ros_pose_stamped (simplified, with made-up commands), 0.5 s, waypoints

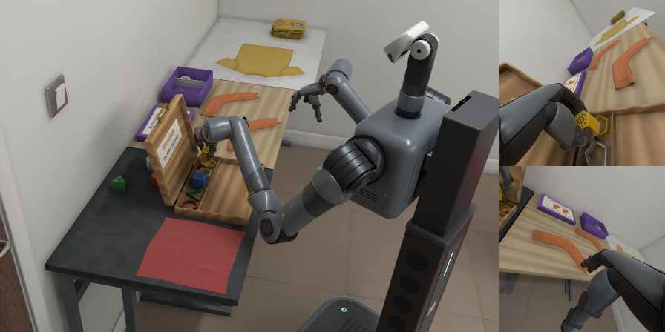R 512 -251 136, 0 0 -100, 100 0 0, 96, tips 17 -13 122, 29 106 123, 6 107 125, -13 40 67. L 649 119 82, 16 -9 -98, -86 47 -18, 32, tips 16 -21 124, 26 -69 125, 6 -69 124, -13 -42 57. Base. Camera -396 1210 1102, 50 -64 -58, -76 -65 5
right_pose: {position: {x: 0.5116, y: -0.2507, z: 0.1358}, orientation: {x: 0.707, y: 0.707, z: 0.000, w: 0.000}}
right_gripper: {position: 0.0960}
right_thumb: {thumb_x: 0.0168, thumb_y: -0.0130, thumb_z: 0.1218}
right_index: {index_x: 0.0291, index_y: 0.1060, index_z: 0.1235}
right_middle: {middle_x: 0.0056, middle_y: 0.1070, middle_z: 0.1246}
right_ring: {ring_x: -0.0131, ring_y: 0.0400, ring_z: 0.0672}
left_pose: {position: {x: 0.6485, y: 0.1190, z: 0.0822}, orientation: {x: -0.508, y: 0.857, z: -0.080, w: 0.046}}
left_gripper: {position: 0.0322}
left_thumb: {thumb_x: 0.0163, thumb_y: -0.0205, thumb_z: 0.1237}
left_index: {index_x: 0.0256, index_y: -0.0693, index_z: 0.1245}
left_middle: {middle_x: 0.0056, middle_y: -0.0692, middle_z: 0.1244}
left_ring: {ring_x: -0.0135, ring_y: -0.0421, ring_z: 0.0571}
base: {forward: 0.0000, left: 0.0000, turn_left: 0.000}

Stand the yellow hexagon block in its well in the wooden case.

right_pose: {position: {x: 0.5116, y: -0.2508, z: 0.1355}, orientation: {x: 0.707, y: 0.707, z: 0.000, w: 0.000}}
right_thumb: {thumb_x: 0.0168, thumb_y: -0.0127, thumb_z: 0.1219}
right_ring: {ring_x: -0.0130, ring_y: 0.0400, ring_z: 0.0676}
left_pose: {position: {x: 0.6589, y: 0.1001, z: 0.0657}, orientation: {x: -0.493, y: 0.866, z: -0.077, w: 0.043}}
left_gripper: {position: 0.0175}
left_thumb: {thumb_x: 0.0177, thumb_y: -0.0377, thumb_z: 0.1196}
left_index: {index_x: 0.0246, index_y: -0.0611, index_z: 0.1227}
left_middle: {middle_x: 0.0056, middle_y: -0.0608, middle_z: 0.1217}
left_ring: {ring_x: -0.0132, ring_y: -0.0413, ring_z: 0.0575}
